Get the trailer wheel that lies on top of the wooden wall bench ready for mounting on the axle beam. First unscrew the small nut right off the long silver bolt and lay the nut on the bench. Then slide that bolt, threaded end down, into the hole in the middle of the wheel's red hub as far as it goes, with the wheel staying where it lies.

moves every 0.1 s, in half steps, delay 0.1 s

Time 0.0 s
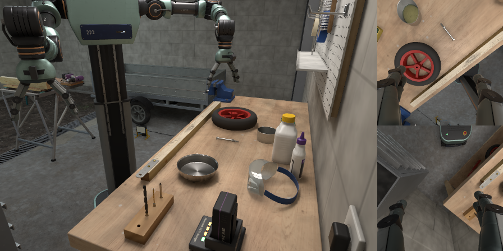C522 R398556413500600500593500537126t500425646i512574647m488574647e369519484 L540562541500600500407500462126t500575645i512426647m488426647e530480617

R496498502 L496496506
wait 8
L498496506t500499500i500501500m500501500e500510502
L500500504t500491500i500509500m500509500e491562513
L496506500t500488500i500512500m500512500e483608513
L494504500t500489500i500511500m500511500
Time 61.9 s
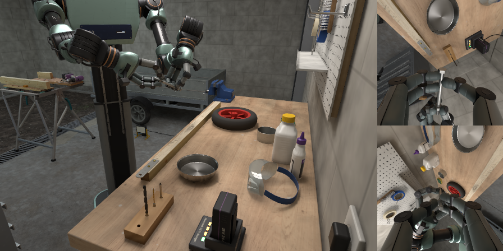C522 R474540448578548541442579518002t500488644i512508646m488506646e386516492 L487550454475581447560470426001t500511629i512493630m488493630e475543549

R496496504411446452500
R498496504413446452500t500509497
R496498504411446452500i500492497
R496498502413446454500
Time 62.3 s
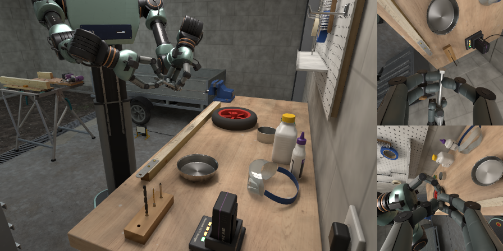C522 R474540448577548542481580444001t500488645i512507646m488505646e386516492 L487550454475581447560470426001t500511629i512493630m488493630e475543549

R496498502413446454500
R498496504413446452500
R496496504413446452500
R496496504413446454500
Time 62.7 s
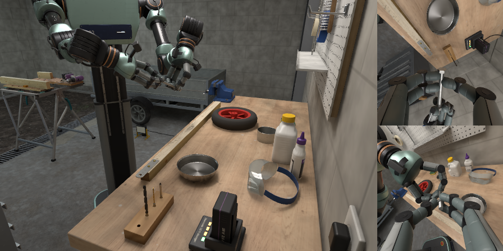C522 R474540448577548542533526409001t500488645i512507646m488505646e386516491 L487550454475581447560470426001t500511629i512493630m488493630e475543549

R496498504415446454500
R498496504411446452500
R498496504411446452500
R498498504413446454500
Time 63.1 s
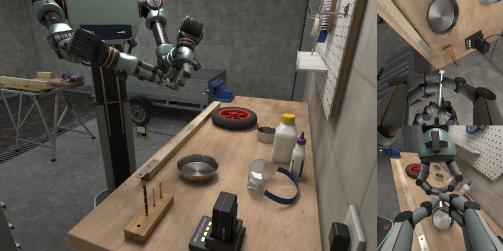C522 R474540448577548541562454436001t500488645i512507646m488505646e386516492 L487550454475581447560470426001t500511629i512493630m488493630e475543549

R496496504413446454500
R496496504413446454500
R496498504411444452500
R496498504411444452500
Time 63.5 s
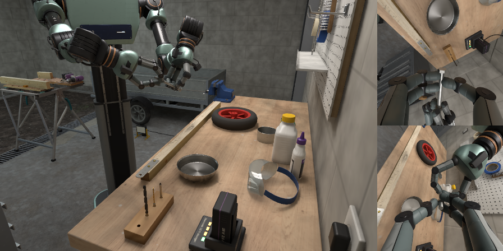C522 R474540448577548541550414508001t500488645i512507646m488505646e386516491 L487550454475581447560470426001t500511629i512493630m488493630e475543549

R496498504415446454500
R498496504413446454500
R498496504411446452500
R496498504413446452500
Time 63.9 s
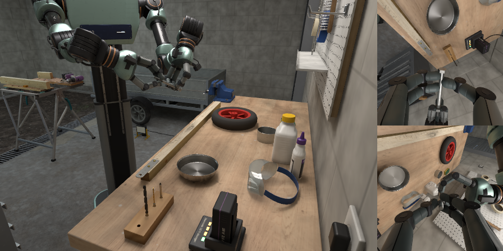C522 R474540448577548541504432573001t500488645i512507646m488505646e386516492 L487550454475581447560470426001t500511629i512493630m488493630e475543549

R496498504411446452500
R496496504415448454500
R496498504444464470500 Lt500486491i500512492m500513492
R496498504479486489500
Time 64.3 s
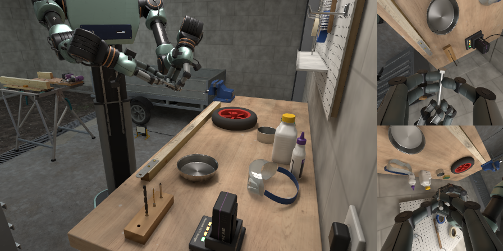C522 R474540448577548541456494590001t500488645i512507646m488505646e386516491 L487550455475581447560470426001t500511629i512493630m488493630e475543549

Rt500508497
Rt500506498i500494498m500497499
Rt500505498i500495498
Rt500502499i500498499m500499499
R498498504502502500500t500500499i500501500m500501500
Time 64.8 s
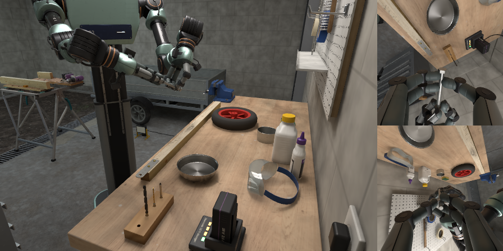C522 R474540448577548542453498588002t500487645i512507646m488506646e386516492 L487550455475581447560470426001t500511629i512494630m488493630e475543549

R498498504502502502500t500499500i500502500m500502500
R498496504502502502500t500498500i500503500m500503500
R498496504508504503500t500496500i500504500m500504500
R496498504514508507500t500493500i500509500m500511500
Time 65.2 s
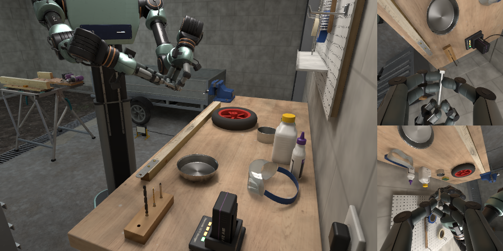C522 R474540448577548541455496589006t500485645i512510647m488508646e386516492 L487550454475581447560470426001t500511629i512493630m488493630e475543549

R496498502537524520500t500494500
R498498504568542536500t500498500m500507501
R498496504585552546500t500501500
R498496504587554546500
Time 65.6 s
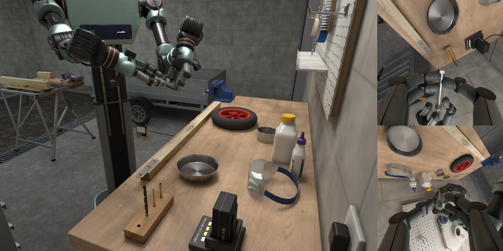C522 R474540448577548542480456588021t500480645i512517647m488517646e386516491 L487550454475581447560470426001t500511629i512493630m488493630e475543549

R496498504587554546500
R496498504585554546500
R496496504587554548500
R498496504587552546500
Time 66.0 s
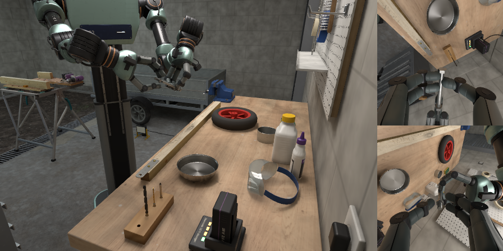C522 R474540448577548541533414538020t500481645i512518647m488518647e386516492 L487550454475581447560470426001t500511629i512493630m488493630e475543549

R498498504585552546500
R498498504587554548500
R498498504587554546500
R496496504587554546500
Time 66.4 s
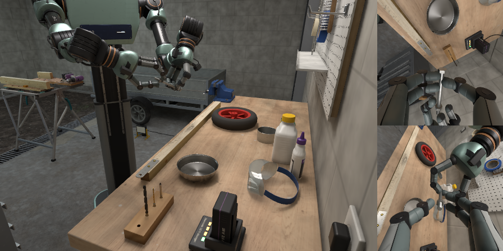C522 R474540448577548542563431464020t500481645i512518647m488518647e386515491 L487550454475581447560470426001t500511629i512493630m488493630e475543549

R496498504587554548500
R496498504585554546500
R498498504587556546500
R498498504587554546500
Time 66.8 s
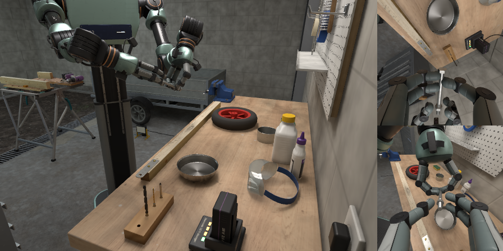C522 R474540448577548542550496413020t500481645i512518647m488518647e386516491 L487550454475581447560470426001t500511629i512493630m488493630e475543549

R498496504587554546500
R496496504587554548500
R496498504589554548500
R498496504589554546500
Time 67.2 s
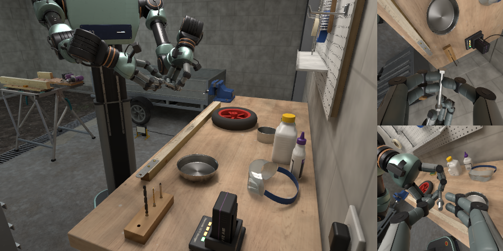C522 R474540448577548542503563422020t500481645i512518647m488518647e386516491 L487550454475581447560470426001t500511629i512493630m488493630e475543549

R498498504587556546500
R496498504587554548500
R496498504587554548500
R498496502587554546500
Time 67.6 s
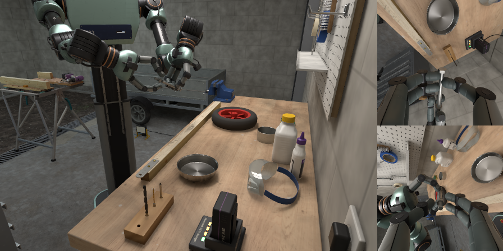C522 R474540448577548542454588485020t500481645i512518647m488518647e386516491 L487550454475581447560470426001t500511629i512493630m488493630e475543549

R498498504587554546500
R496496504587554546500
R496498504587554546500
R498498504568542536500
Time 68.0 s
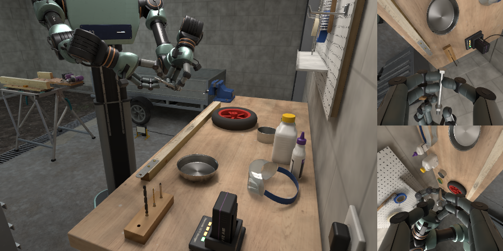C522 R474540448578548541437553558020t500481645i512518647m488518647e386517492 L487550454475581447560470426001t500511629i512493630m488493630e475543549

R498498504533520518500
hold
R496496504500500500500
hold
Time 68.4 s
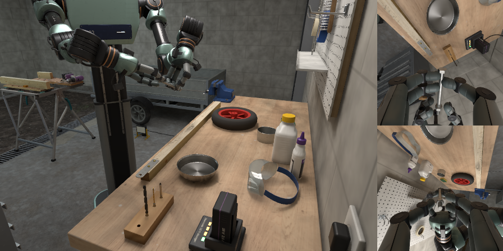C522 R474540448578548541442529576020t500481645i512518647m488518647e386516492 L487550454475581447560470426001t500511629i512493630m488493630e475543549

hold
R498498504t500505500i500495500m500494500
R498498504498498500500
Rt500505500i500495500m500494500
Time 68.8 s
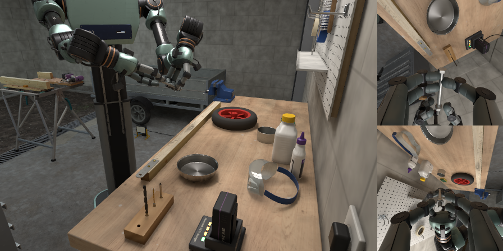C522 R474540448577548541441530575013t500484645i512515647m488514647e386516492 L487550454475581447560470426001t500511629i512493630m488493630e475543549

R498496504498498498500t500505500i500495500m500494500
Rt500499500i500495500m500494500
R498498504496500498500t500499500i500495500m500494500
Ri500494500m500494500
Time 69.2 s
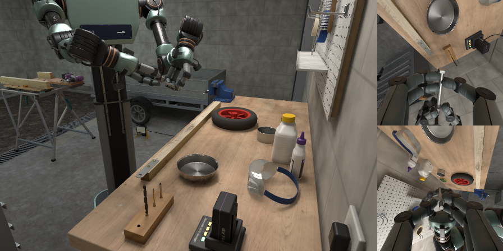C522 R474540448578548541441532574007t500485646i512510647m488508647e386516492 L487550454475581447560470426001t500511629i512493630m488493630e475543549

R498498504498498498500t500501499i500499499m500498499
R496496504494496498500t500506498i500498498m500497498
R496496504484490493500t500510496i500495497m500495497
R498498504457474477500t500512496i500492497m500494497
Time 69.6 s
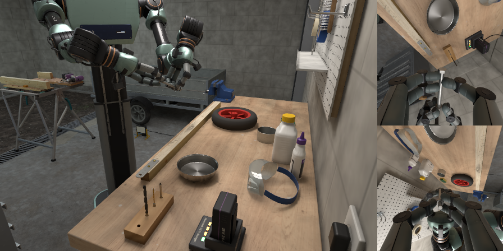C522 R474540448577548541439538570003t500487645i512509646m488505646e386516492 L487550454475581447560470426001t500511629i512494630m488493630e475543549

R498498504428456461500t500508497i500493498m500496498 Li500511493m500513491
R496498504415448454500t500506498i500494498
R496496504411446454500t500507497i500493497m500495498
R496496504411446454500t500509496i500492496
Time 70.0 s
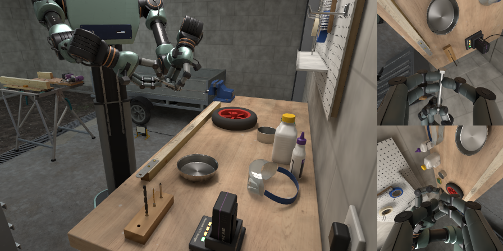C522 R474540448577548541444582510001t500488645i512508646m488505646e386516492 L487550454475581447560470426001t500511629i512493630m488493630e475543549

R496498504413446454500
R496498504413446454500m500494498
R496498502413446454500i500492497
R496498504411444452500
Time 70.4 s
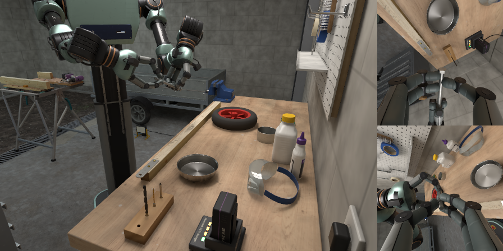C522 R474540448577548541485577438001t500488645i512508646m488504646e386517492 L487550454475581447560470426001t500511629i512493630m488493630e475543549

R496496504413446452500
R498496504413446452500
R498498502411446454500
R496498502413446454500
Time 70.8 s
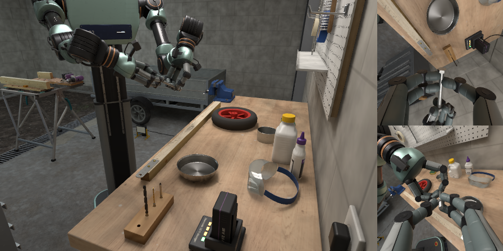C522 R474540448578548541536520409001t500488645i512508646m488504646e386517492 L487550454475581447560470426001t500511629i512493630m488493630e475543549

R496496504411446452500
R496496504413448454500
R498496504411446454500
R498496504413444454500
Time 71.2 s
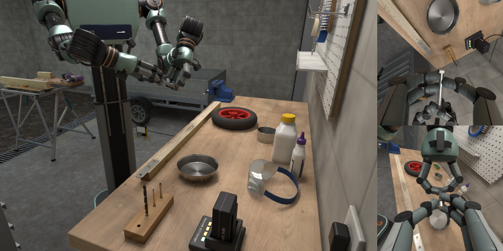C522 R474540448578548541562448442001t500488645i512508646m488504646e386517492 L487550454475581447560470426001t500511629i512493630m488493630e475543549

R496498504413444454500
R496498504413446454500
R496496504413448454500
R496496504413446454500
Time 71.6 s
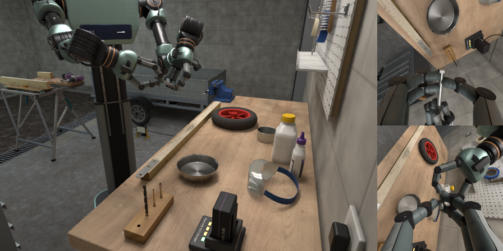C522 R474540448578548541546413514001t500488645i512508646m488504646e386517492 L487550454475581447560470426001t500511629i512493630m488493629e475543549

R496498504411444452500
R496498504411444452500
R498498504413446454500
R498498504411446454500
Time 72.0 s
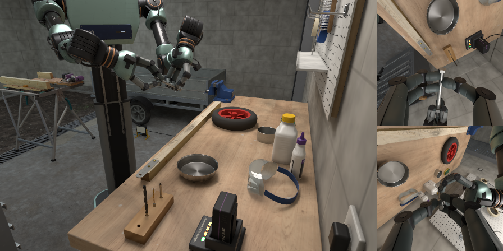C522 R474540448577548542497437578001t500488645i512508646m488504646e386516491 L487550455475581447560470426001t500511629i512493630m488493630e475543549

R496496504413448454500
R496496504413446454500
R496498504440462468500
R496498504475486486500
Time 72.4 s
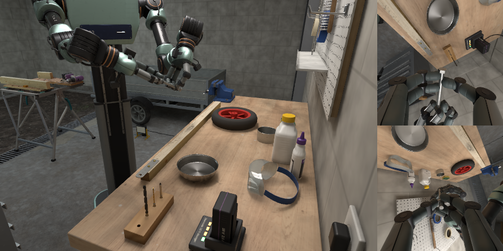C522 R474540448577548542455496589001t500488645i512508646m488504646e386516491 L487550455475581447560470426001t500511629i512493630m488493630e475543549

hold
R498496504500500500500
hold
hold
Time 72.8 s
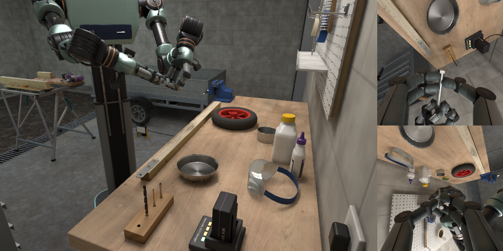C522 R474540448577548541454498589001t500488645i512508646m488504646e386516492 L487550454475581447560470426001t500511629i512494630m488493630e475543549

Rt500507497i500493497m500497498
R496498504502502500500t500503499i500497499m500498499
Rt500499500i500501500m500501500
R496498504504502502500t500498500i500502500m500502500
R498498504508504505500t500498500i500503500m500503500
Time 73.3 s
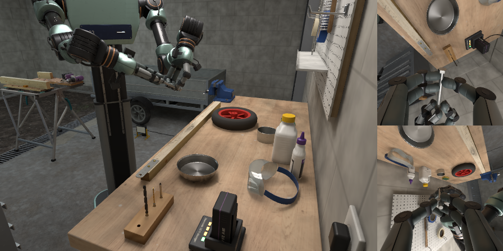C522 R474540448578548541455496589004t500486645i512509646m488505646e385517492 L487550455475581447560470426001t500511629i512493630m488493630e475543549

R498498504517510509500t500497500i500504500m500504500
R498498504545528523500t500494500i500508500m500513500
R496496502572546539500t500493500m500511500
R496496504585552546500t500497500
